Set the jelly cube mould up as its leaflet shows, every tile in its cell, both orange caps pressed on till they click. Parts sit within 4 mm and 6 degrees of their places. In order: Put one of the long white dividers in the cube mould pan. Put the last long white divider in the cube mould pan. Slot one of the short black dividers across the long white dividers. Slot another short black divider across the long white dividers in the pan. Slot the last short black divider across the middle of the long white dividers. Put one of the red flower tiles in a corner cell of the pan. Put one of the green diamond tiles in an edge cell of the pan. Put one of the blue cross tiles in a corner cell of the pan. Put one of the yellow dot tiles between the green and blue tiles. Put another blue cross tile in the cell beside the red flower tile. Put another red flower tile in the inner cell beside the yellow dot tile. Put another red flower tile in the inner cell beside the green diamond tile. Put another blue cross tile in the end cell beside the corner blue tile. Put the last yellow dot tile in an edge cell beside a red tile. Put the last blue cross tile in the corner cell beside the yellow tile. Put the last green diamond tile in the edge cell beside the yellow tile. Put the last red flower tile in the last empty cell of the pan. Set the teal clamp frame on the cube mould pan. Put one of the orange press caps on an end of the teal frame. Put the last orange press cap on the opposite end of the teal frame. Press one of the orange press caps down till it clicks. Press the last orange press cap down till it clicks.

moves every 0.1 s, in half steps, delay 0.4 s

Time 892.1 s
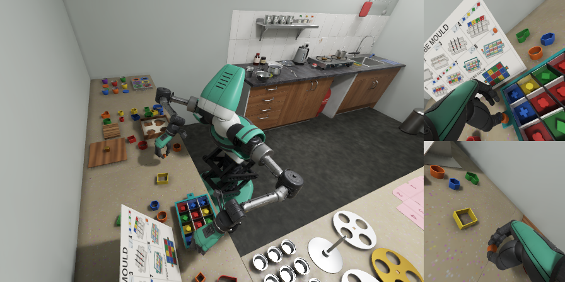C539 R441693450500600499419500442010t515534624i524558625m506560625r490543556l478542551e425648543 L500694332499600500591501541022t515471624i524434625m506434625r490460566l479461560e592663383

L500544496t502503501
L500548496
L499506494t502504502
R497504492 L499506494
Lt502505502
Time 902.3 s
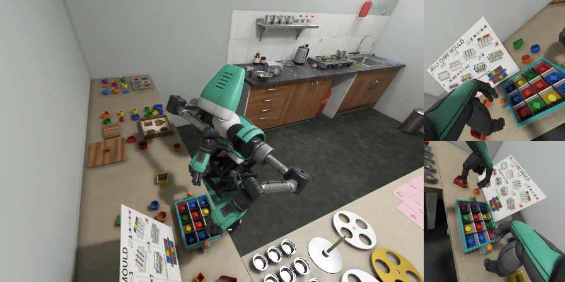C539 R495675397499600500456499410044t515517624i524576625m506577625r490540566l479539559e455632488 L514676342500600499591500541045t515483624i524423626m506423625r490460566l479461560e602662389

hold
hold
hold
hold
hold
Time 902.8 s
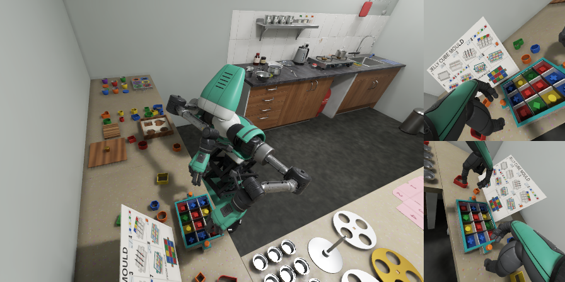C539 R495676397499600500456499410044t515517624i524576625m506577625r490540566l479539559e455632488 L514676342500600499591500541045t515483624i524423626m506423625r490460566l479461560e602662389

done
